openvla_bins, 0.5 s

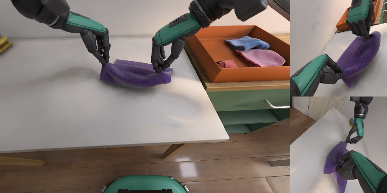R 58 -88 317, 1 60 80, -98 -14 12, 0, tips 16 50 122, 24 64 126, 4 45 123, -13 49 122, -27 52 110. L -135 -123 339, 1 59 81, -59 66 -47, 0, tips 15 -41 125, 20 -51 126, 4 -52 125, -13 -47 121, -28 -49 109. Base. Head 0 32. Camera 1085, 0 -59 -81

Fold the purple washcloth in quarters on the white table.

116 161 108 128 109 104 0 128 128 128 128 128 128 128 128 128 128 128 128 128 128 128 119 158 111 129 131 131 0 128 128 128 128 128 128 128 128 128 128 128 128 128 128 128 128 128 128 128 128
